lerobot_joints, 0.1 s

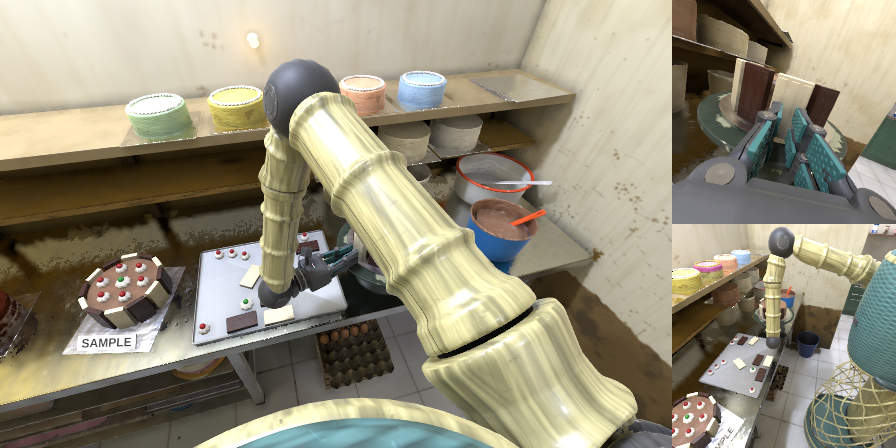R joints 110 -10 16 109 91 102 -1, 634 -242 1003, 23 -97 0, -97 -23 0, 16. Torso joints 787. Base. Camera 128 -27 1640, 69 -24 -69, -32 -95 0
{"j1.pos": 109.7, "j2.pos": -9.7, "j3.pos": 16.0, "j4.pos": 109.0, "j5.pos": 91.0, "j6.pos": 101.6, "j7.pos": -0.6, "grip.pos": 14, "t1.pos": 787.1, "forward.pos": 0.0, "left.pos": 0.0, "turn_left.pos": 0.0}

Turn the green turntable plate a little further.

{"j1.pos": 109.7, "j2.pos": -9.4, "j3.pos": 15.6, "j4.pos": 109.1, "j5.pos": 90.5, "j6.pos": 101.3, "j7.pos": -0.6, "grip.pos": 14, "t1.pos": 787.1, "forward.pos": 0.1, "left.pos": 0.0, "turn_left.pos": 0.0}
